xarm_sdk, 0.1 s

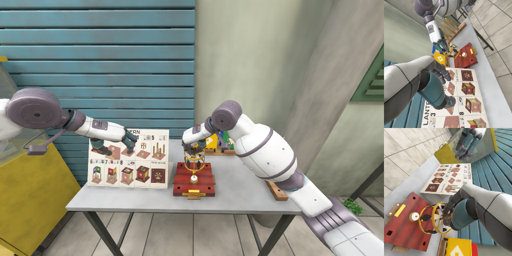R 722 -13 211, 40 -7 -91, 15 99 -1, 6, tips 22 45 153, 34 72 154, 9 72 155. L 641 287 271, 37 14 -92, -36 93 0, 50, tips 21 -23 153, 34 -93 155, 9 -94 155. Base. Head 0 29. Camera 242 0 587, 88 0 -48, 0 -100 0
right.set_servo_cartesian([721.7, -13.0, 210.6, -179.5, 24.1, 171.5])
right.set_gripper_position(46)
right.move_thumb(21.6, 45.1, 153.1)
right.move_index(33.8, 71.8, 154.4)
right.move_middle(9.3, 71.9, 154.5)
left.set_servo_cartesian([641.3, 287.3, 271.2, -179.8, 23.6, -158.7])
left.set_gripper_position(359)
left.move_thumb(21.4, -22.5, 153.5)
left.move_index(33.9, -92.8, 154.6)
left.move_middle(8.9, -93.6, 155.0)
base.move(0.0, 0.0, 0.0)
head.move(0.1, 28.6)

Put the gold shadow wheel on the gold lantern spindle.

right.set_servo_cartesian([722.8, -11.7, 206.7, -180.6, 24.5, 171.0])
right.set_gripper_position(0)
right.move_thumb(22.2, 56.4, 149.8)
right.move_index(32.5, 66.7, 152.6)
right.move_middle(8.8, 65.7, 151.7)
left.set_gripper_position(361)
left.move_thumb(21.8, -22.0, 153.5)
base.move(0.1, 0.2, 0.0)
